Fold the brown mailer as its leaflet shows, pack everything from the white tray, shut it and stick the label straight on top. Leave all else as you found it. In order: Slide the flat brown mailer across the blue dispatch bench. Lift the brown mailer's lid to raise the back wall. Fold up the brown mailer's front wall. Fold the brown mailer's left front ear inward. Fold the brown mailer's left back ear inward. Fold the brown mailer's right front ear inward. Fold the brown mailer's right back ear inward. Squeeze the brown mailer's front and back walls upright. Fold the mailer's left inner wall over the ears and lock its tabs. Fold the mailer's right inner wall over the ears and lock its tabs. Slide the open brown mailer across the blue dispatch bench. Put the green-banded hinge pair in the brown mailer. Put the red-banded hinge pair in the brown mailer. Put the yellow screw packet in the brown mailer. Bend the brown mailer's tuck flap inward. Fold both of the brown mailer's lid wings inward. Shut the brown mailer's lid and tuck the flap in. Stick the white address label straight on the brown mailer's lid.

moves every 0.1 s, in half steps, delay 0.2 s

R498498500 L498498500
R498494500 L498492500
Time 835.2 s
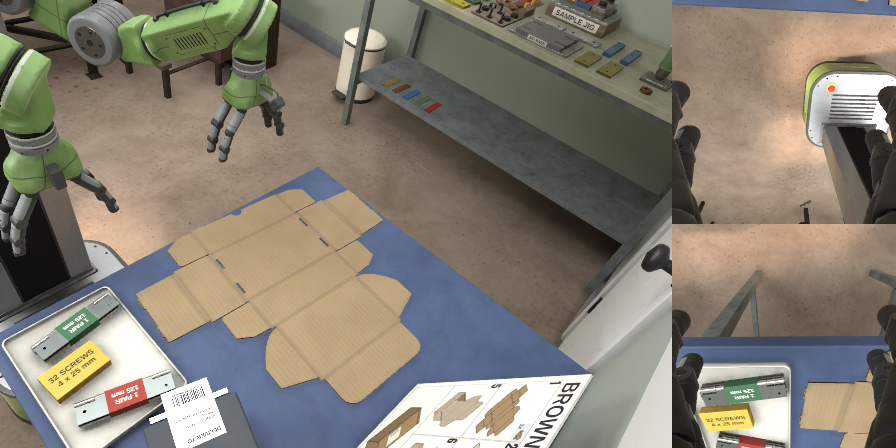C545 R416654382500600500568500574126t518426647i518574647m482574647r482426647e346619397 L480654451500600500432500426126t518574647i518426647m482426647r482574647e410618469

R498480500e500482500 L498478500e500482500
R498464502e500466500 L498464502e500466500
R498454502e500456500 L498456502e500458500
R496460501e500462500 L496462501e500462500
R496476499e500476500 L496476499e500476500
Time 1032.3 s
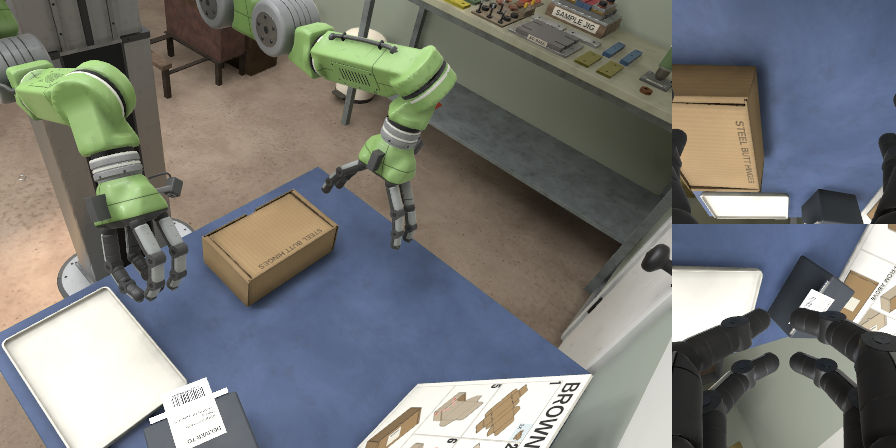C545 R464642343537571440572437470016t518482646i518514645m482514645r482486645e387620432 L538648399485598485572500430126t519582641i518417642m482417641r482583642e494598463

R528522451503546446500m500501500
R520514470501530464500
hold
R500498502
hold
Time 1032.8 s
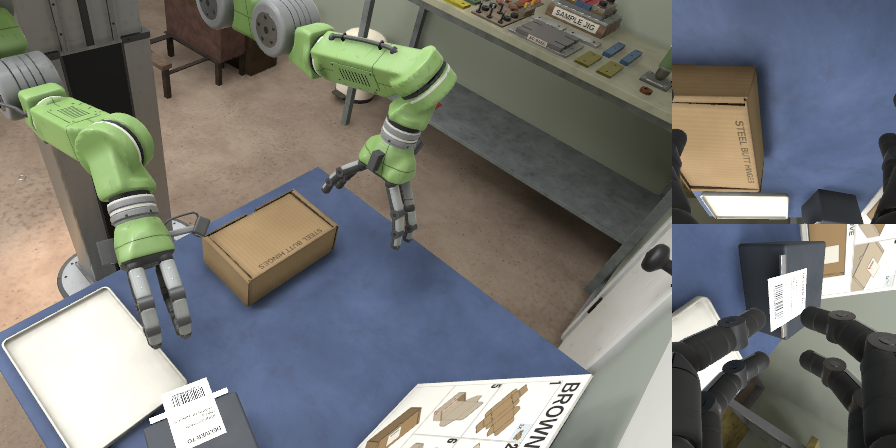C545 R470646332539556427527417451024t518480646i518520647m482520647r482480646e390625429 L538648399485598485572500430126t519582641i518417642m482417641r482583642e494598463

hold
hold
hold
R500500502
R500500502
hold
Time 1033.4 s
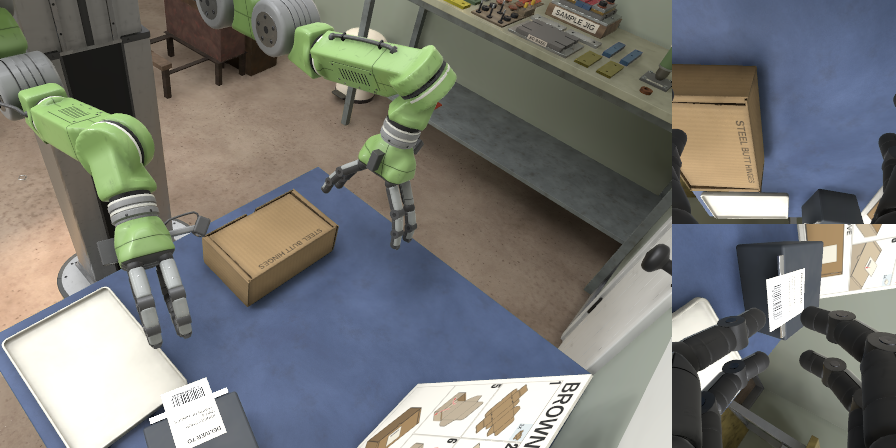C545 R470646332540556427527417451024t518480646i518520647m482520647r482480646e390626429 L538648399485598485572500430126t519582641i518417642m482417641r482583642e494598463

hold
R502524496493500495500
R507548489483500490500
R510562483479500489500
R513554477481500490500
R516540468487500492500
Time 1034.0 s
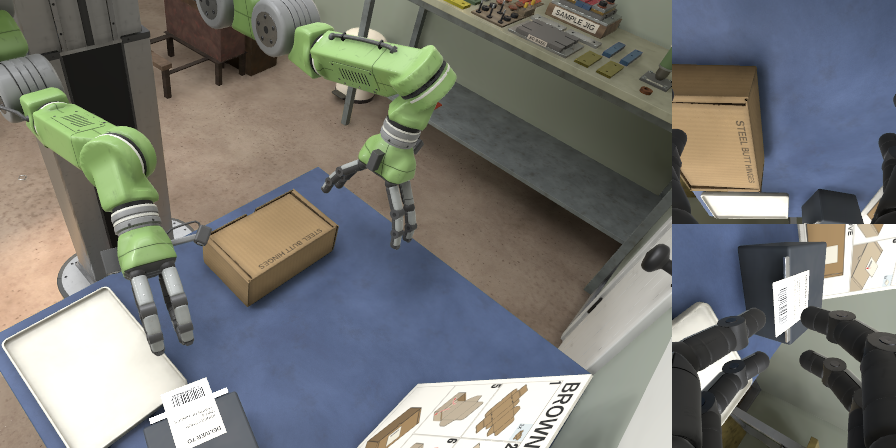C545 R471651331541551424524414455024t518480646i518520647m482520647r482480646e389628430 L538648399485598485572500430126t519582641i518417642m482417641r482583642e494598463

R521522460493500495500t500502500i500497500m500497500r500502500
R518508468i500496499m500496499
R510502481t500505499i500491497m500491497r500508498
R505498489t500501500i500499500m500499500r500501500
R503496490t500503499i500495499m500495499r500505499
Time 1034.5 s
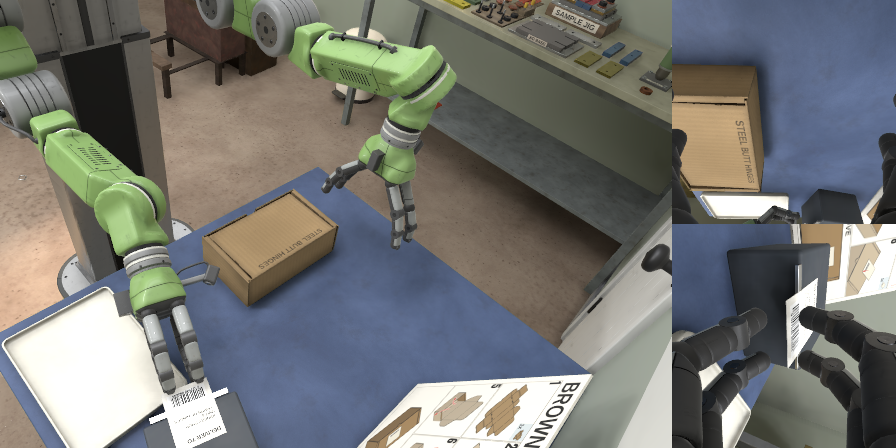C545 R476660322543541420519409464020t518481646i518518647m482518647r482481646e393632426 L538648399485598485572500430126t519582641i518417642m482417641r482583642e494598463

R501498494t500501501i500501501m500501501r500500501
Rt500503501i500497501m500497501r500503501
Rt500503501i500497501m500497501r500503501
Rt500505500i500496500r500504500
Rt500506500i500495500m500495500r500505500
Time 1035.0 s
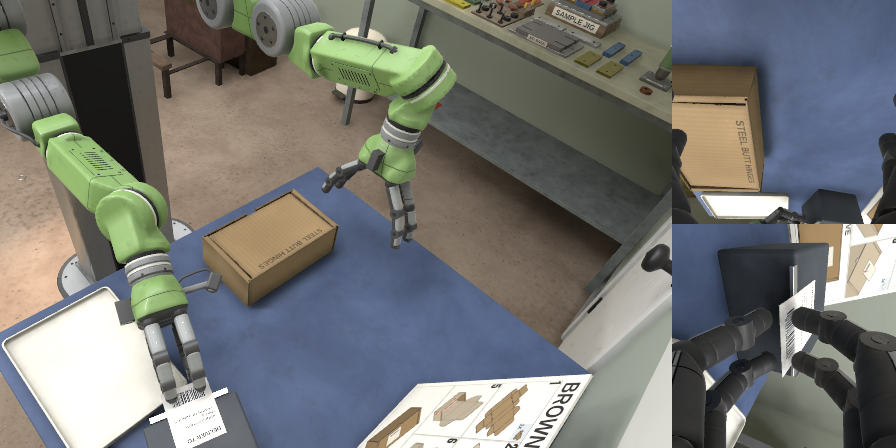C545 R477660320543541420519409464012t518485647i518513646m482513646r482486646e394632424 L538648399485598485572500430126t519582641i518417642m482417641r482583642e494598463

Rt500505500i500495500m500495500r500505500
R500498502t500505500i500495500m500495500r500505500
Rt500501500i500499500m500499500r500503500
Rt500505498i500493497m500493497r500507497
Rt500509495i500487493m500486493r500513493
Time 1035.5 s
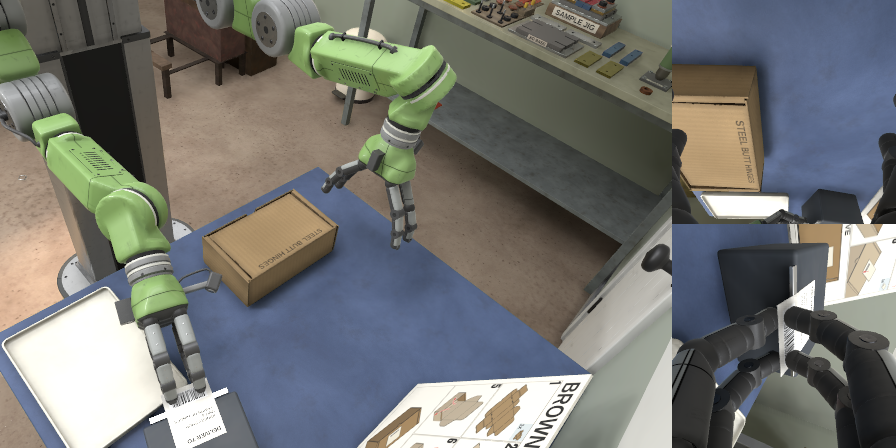C545 R477659320543541420519409464000t518492647i518508647m482508647r482491647e394632424 L538647399485598485572500430126t519582641i518417642m482417641r482583642e494598463

Rt500511494i500483491m500482491r500516491
hold
Rr500514493
R498500502
R498494502
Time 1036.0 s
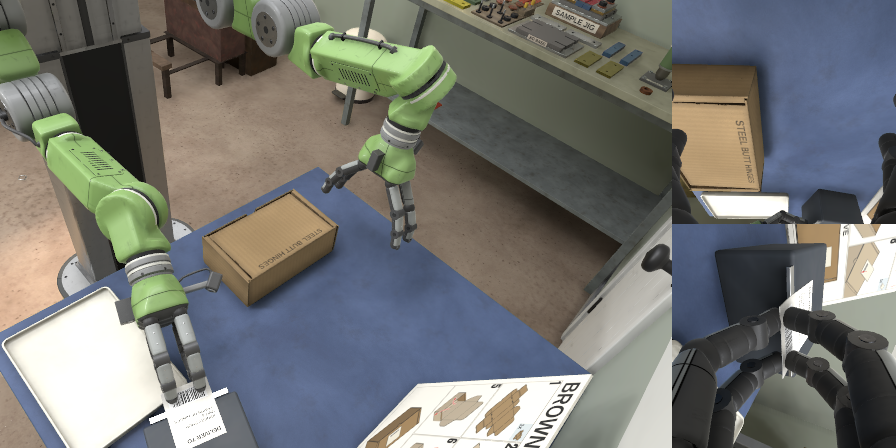C545 R477659320544541420519409464000t518494646i518507646m482507646r482494646e394632424 L538648399485598485572500430126t519582641i518417642m482417641r482583642e494598463

R498488502
R500482502
R500474502502500500500
R498466504502500502500
R498464504502500502500
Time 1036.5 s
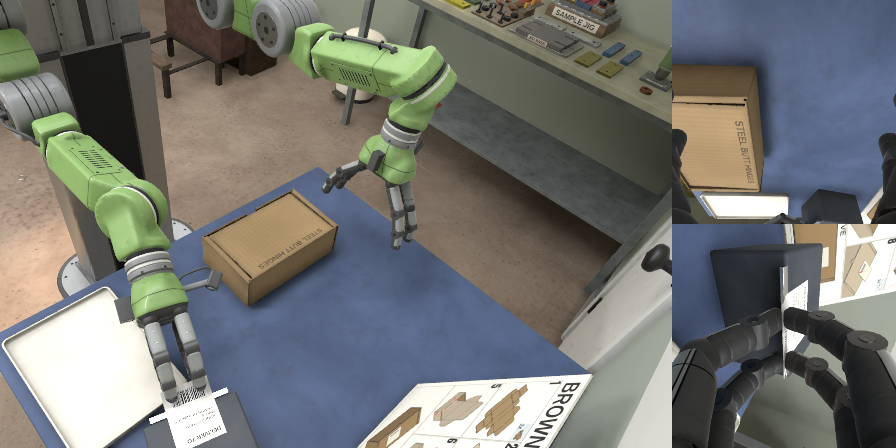C545 R477657319543541420519409464000t518495646i518506646m482506646r482494645e394632424 L538648399485598485572500430126t519582641i518417642m482417641r482583642e494598463

R498462504504500502500
R495458511
R478448544508500503500
R464446578509498505500
R473450603511494507500
